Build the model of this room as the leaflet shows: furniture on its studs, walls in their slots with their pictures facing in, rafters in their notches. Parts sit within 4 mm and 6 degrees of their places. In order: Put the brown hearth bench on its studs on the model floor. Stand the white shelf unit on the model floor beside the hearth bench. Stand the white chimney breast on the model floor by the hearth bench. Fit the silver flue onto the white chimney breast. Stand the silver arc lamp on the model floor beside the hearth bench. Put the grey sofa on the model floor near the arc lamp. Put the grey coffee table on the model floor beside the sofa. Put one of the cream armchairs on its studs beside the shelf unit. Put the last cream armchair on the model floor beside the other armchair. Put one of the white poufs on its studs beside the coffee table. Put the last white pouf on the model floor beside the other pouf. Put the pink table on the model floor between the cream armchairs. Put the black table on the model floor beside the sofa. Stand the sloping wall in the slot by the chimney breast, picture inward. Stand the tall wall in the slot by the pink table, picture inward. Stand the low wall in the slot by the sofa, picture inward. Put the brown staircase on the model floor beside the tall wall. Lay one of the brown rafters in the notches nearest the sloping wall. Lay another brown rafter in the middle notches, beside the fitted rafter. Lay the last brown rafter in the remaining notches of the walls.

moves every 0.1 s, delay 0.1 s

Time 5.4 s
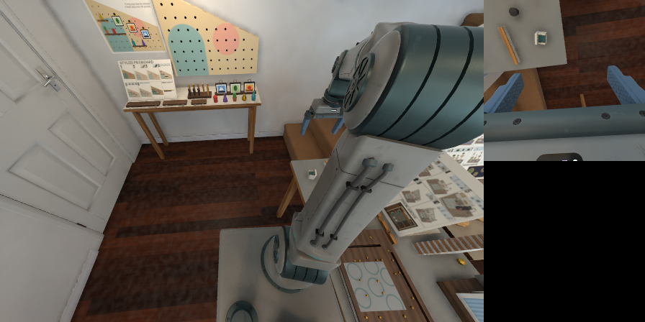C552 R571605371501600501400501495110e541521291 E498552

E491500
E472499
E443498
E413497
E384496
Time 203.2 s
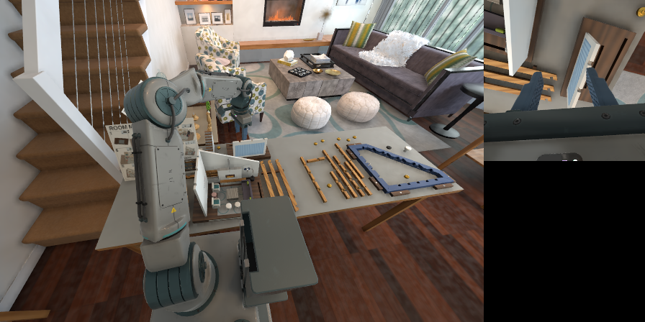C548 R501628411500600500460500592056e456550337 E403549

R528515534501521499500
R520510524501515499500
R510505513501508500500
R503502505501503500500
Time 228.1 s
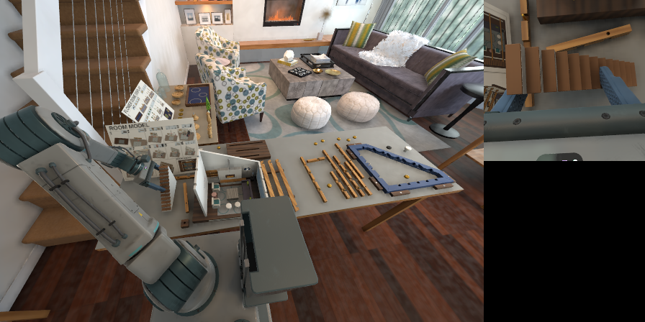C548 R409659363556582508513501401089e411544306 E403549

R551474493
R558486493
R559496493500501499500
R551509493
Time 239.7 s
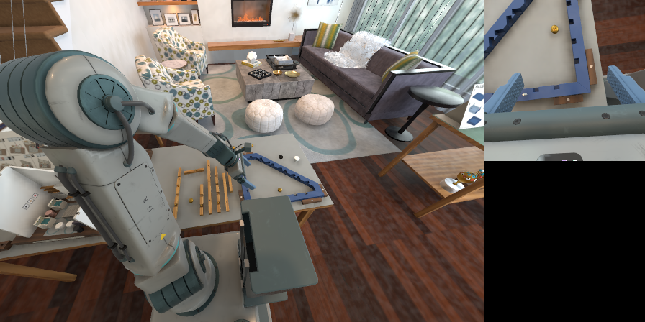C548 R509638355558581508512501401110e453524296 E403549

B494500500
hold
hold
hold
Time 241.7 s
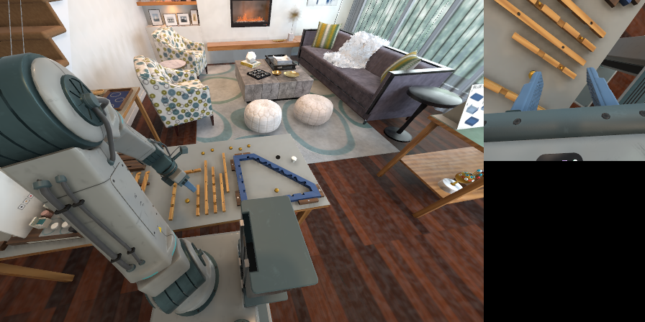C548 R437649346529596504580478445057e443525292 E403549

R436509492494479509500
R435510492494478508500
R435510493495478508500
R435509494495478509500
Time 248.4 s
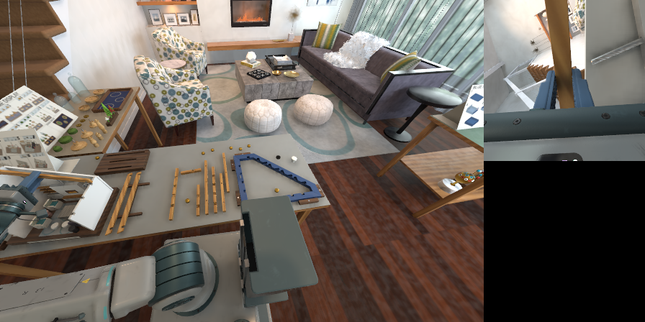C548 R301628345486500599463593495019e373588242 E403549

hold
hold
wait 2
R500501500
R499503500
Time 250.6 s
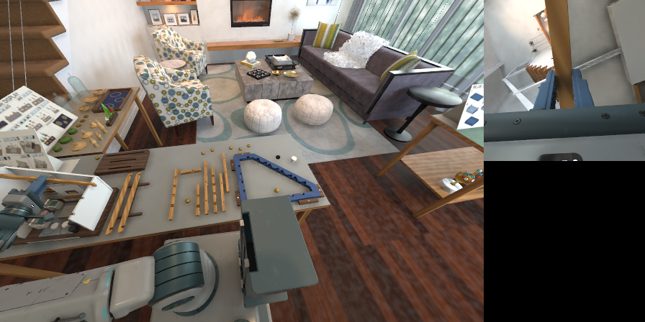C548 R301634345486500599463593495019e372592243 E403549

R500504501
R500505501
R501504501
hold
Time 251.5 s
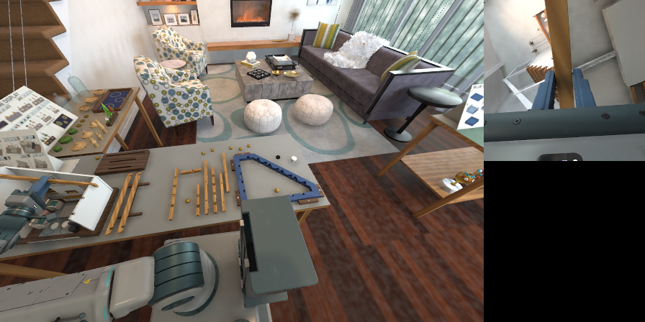C548 R301636345486500599463593495041e372593243 E403549

hold
hold
hold
R501500489
R503498478500500499500
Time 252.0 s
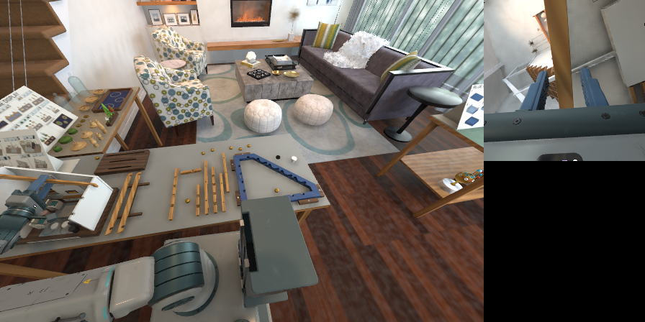C548 R301636345486500599463593495041e372593242 E403549

R506486472498500496500
R511475477495500492500
R519480488489499483500
R527495498483497474515
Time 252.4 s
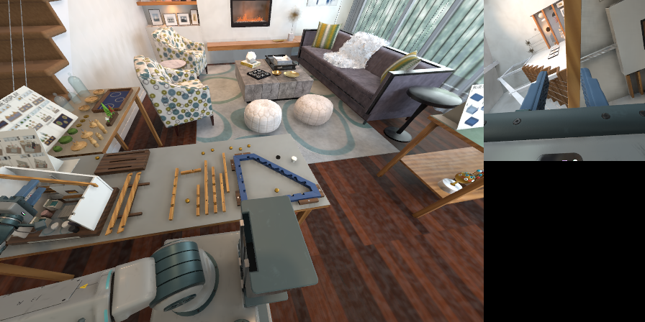C548 R304629335486506599471595490041e378579237 E403549

R530504503481494470500
R531507502481492470500
R530510500480490470500
R530510501480488471500
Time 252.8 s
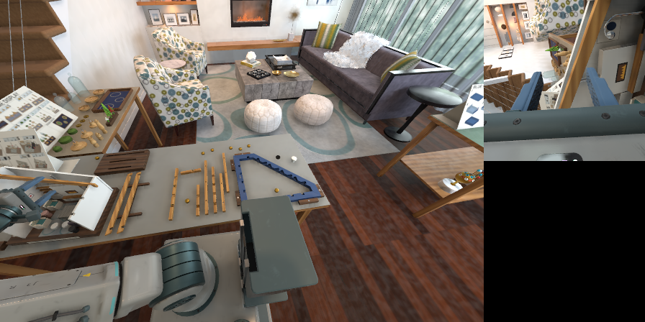C548 R317631335487538592516592464056e389556247 E403549

R531509502480486472500
R531509500480484474500
R531509499479481475500
R531509499479479477500
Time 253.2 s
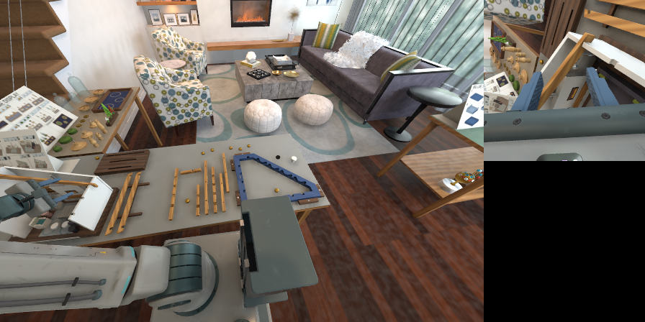C548 R330635336489566574558565450056e401541265 E403549

R531508499479478479500
R530508498479476480500
R530507498479475482500
R531508498478474485500
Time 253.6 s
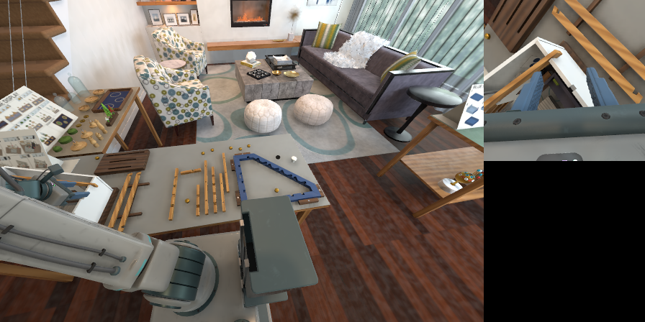C548 R343638335493587548588528462056e414533281 E403549

R531510498477473487500
R531514498478472489500
R529525498478473492500
R526535497480476495500
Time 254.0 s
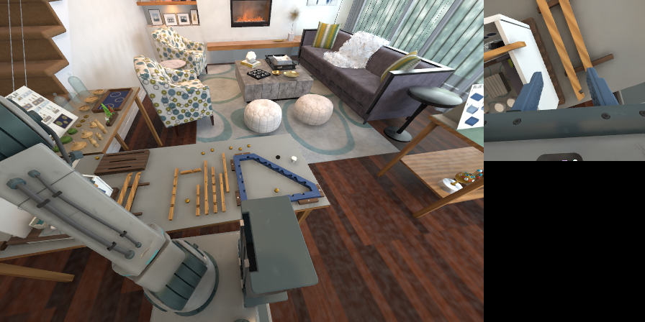C548 R356643335497598517600504496056e422533296 E403549

R517536499487484497500
R508529499494492499500
R503517499
hold
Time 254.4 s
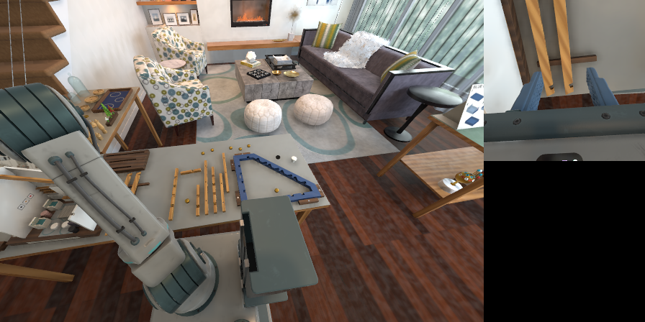C548 R362656334499600501599501516056e421537305 E403549

R501500501500500500500
hold
R499501502500500500488
R498507513
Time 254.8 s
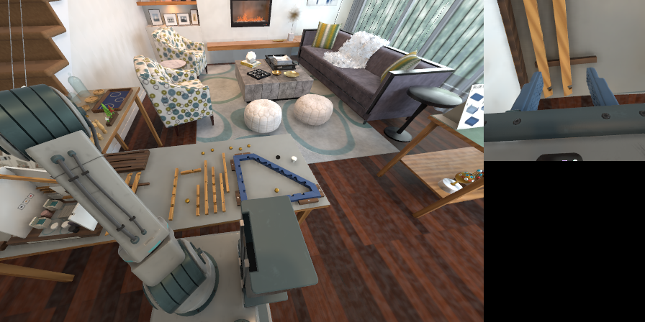C548 R363657334499600501599501516056e421538305 E403549

R496516525
R494527535500499500500
R494536536
R496542523
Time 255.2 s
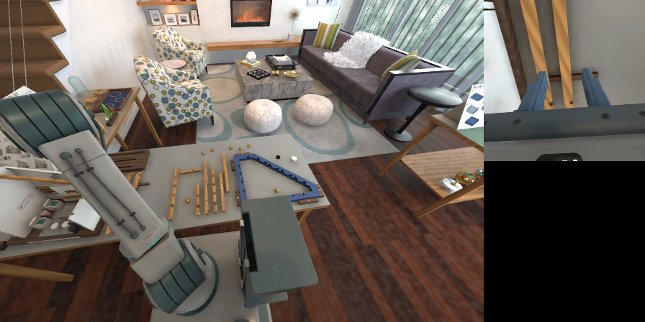C548 R361665346499600501599501517044e416547316 E403549

R498544508500500500500
R499535501
R500523500
R501510500
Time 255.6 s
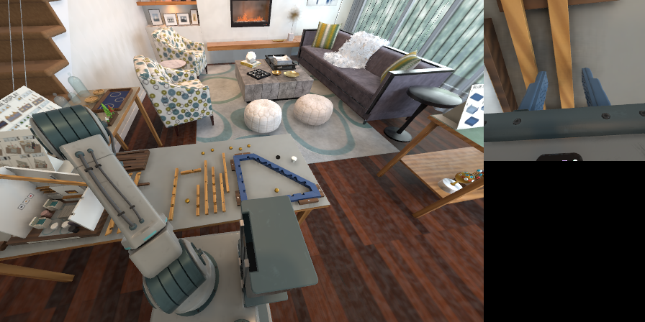C548 R360682350500600500599500517044e410556321 E403549

R501503499
hold
R500500500500500500460
R500500500500500500460
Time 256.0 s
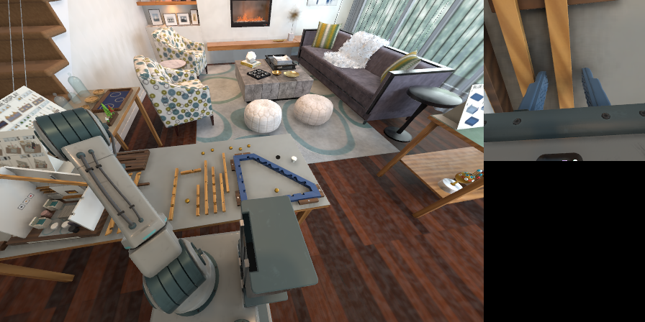C548 R360683350499600500599501517044e409556321 E403549

R500500500500500500465
hold
hold
hold
R500490500
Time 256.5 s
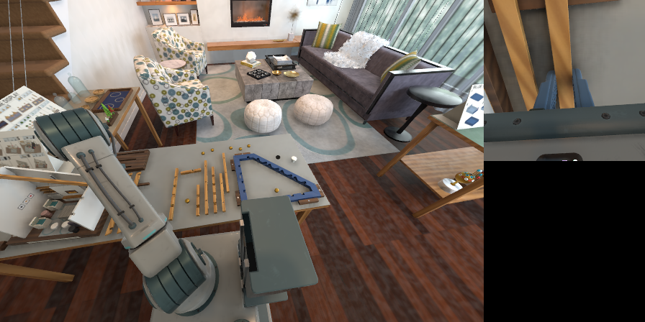C548 R360683350499600500599501517019e409557321 E403549

R500478500
R499461499
R498449499501501500500
R497440499502503500500
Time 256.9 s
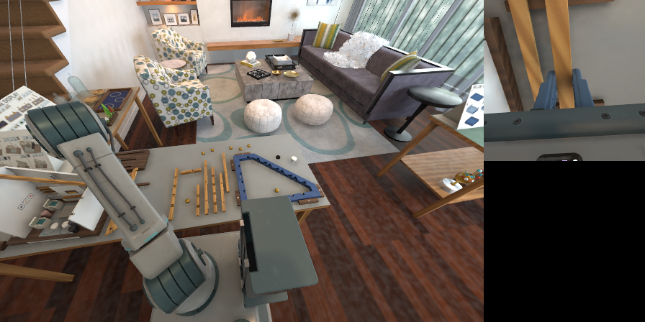C548 R360668350499600501599501516019e415548317 E403549

R496436499503505500500
R492435498506507501500
R489437497508511501500
R483441495513517503500
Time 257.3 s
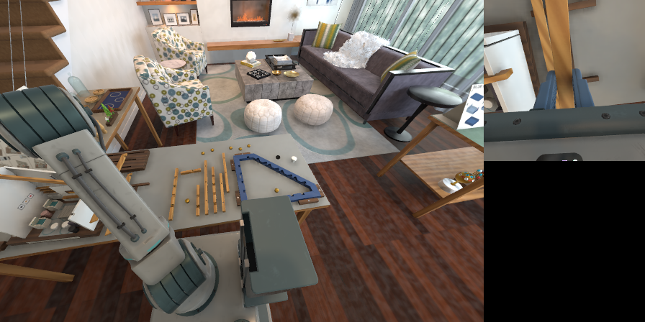C548 R356641349498600510600501506019e422536304 E403549

R476448494518523506500
R472463492521526509500
R470478492522528512500
R469487492522528515500
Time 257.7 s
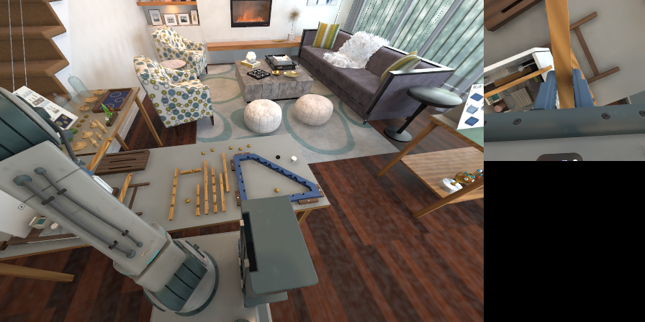C548 R345624346494592538594518471019e420531288 E403549

R469489491522527517500
R470490490522525519500
R470490491522524521500
R469489491522522524500
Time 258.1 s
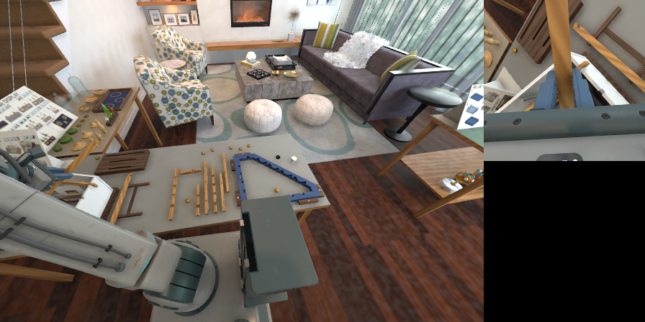C548 R332619341491574567569553451019e411534274 E403549

R469488490522520526500
R470488489521518527500
R470488489521516529500
R470488488521513530500
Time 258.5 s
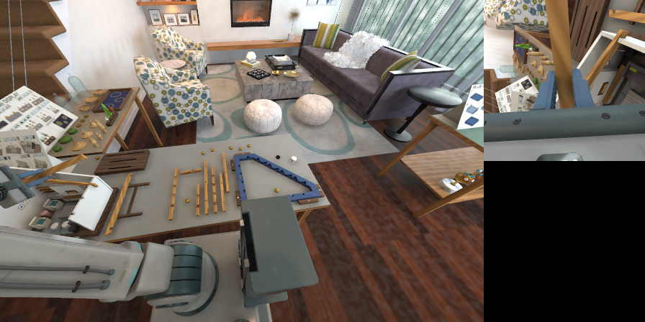C548 R319614336488546588527587459019e399543260 E403549

R470490487521511531500
R470498488520508532500
R471509488520506532500
R478526490516503526500
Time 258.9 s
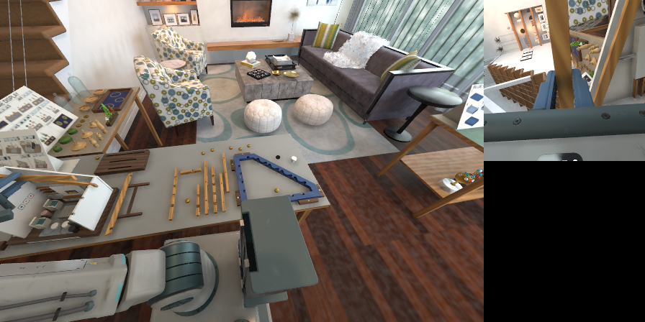C548 R307613331487512598479597485019e385561246 E403549

R485539493511501518500
R493536497506500509500
R498526499502500503500
R501513500
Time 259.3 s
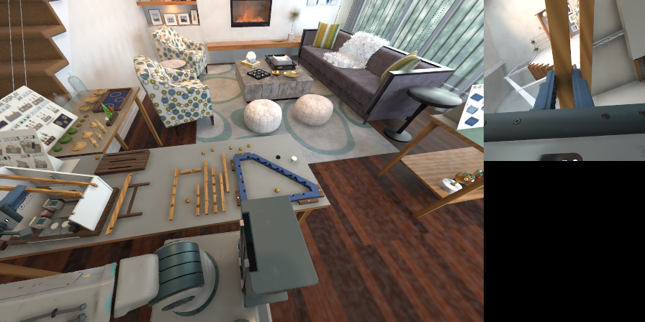C548 R303628328486499599463593495019e377577242 E403549

hold
hold
hold
R500500500
R500502500
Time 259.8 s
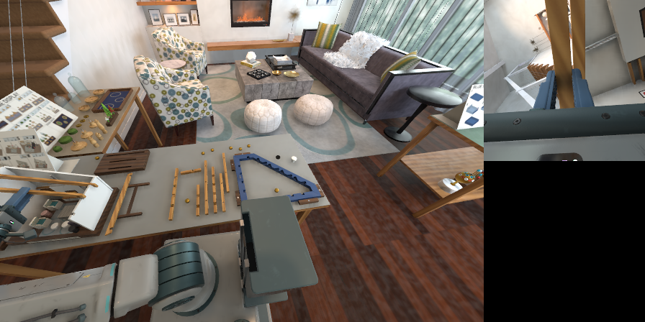C548 R303629329486500599463593495019e377578242 E403549

R500504500
R500505501
R500506501
R500506500
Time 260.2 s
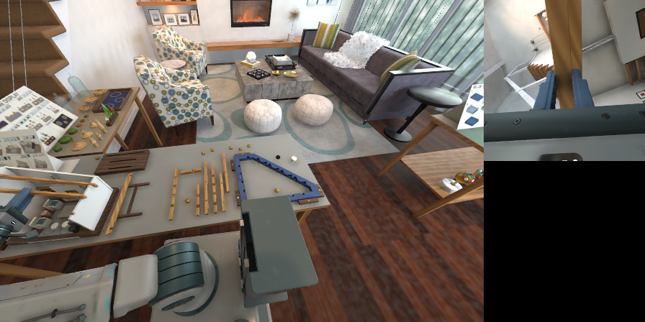C548 R303631329487500599463593495019e376579242 E403549

R500506499
R500505500
R500504500
R500503502
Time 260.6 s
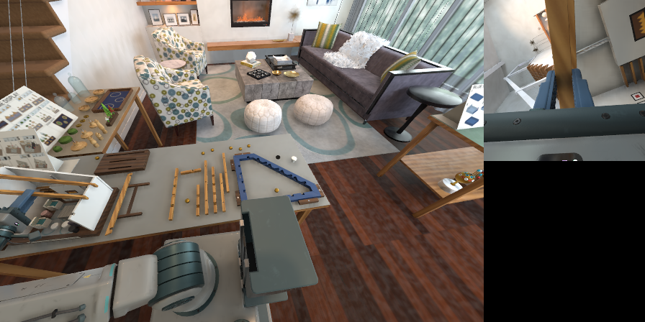C548 R303633329487500599463593495019e376581242 E403549

hold
hold
R500500500
R500501498
R501501497
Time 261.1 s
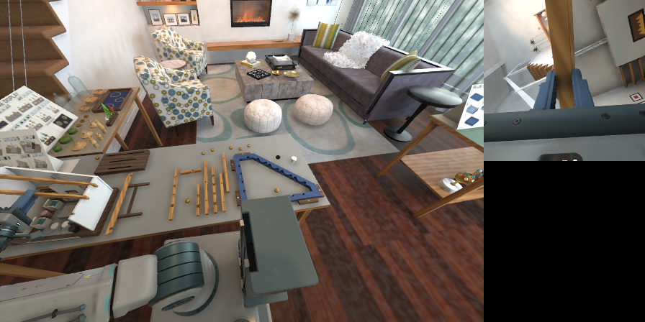C548 R303634329486500599463593495019e376581242 E403549

R501501497
R500500498
R500502499
R500503501
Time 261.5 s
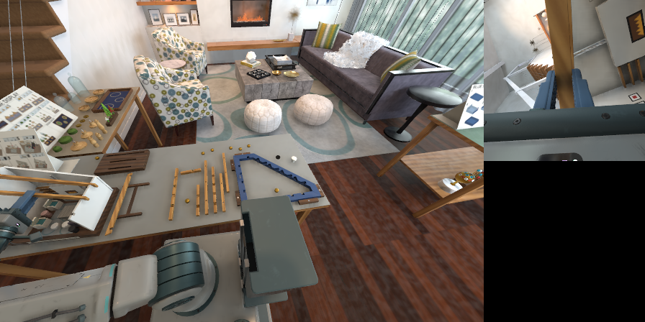C548 R303634328486500599463593495019e376581241 E403549

R500504501
R500504501
hold
hold
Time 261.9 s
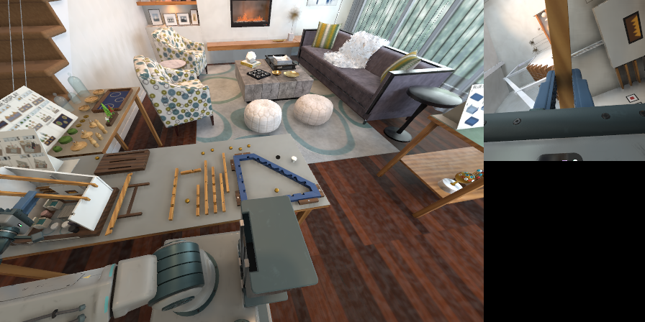C548 R303636329486500599462593495019e375582242 E403549

hold
hold
R501501500500500500522
hold
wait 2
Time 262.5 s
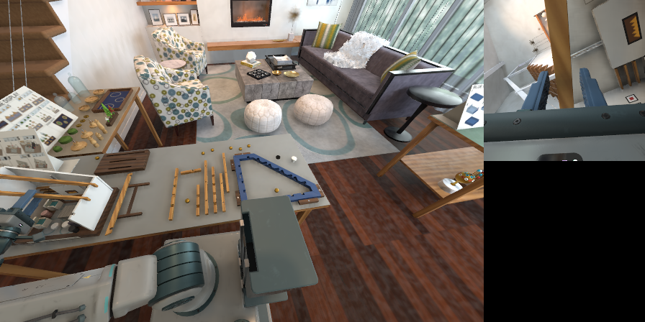C548 R303636329486500599462593495041e375583242 E403549

hold
hold
hold
R501500489
R503498479500500499500
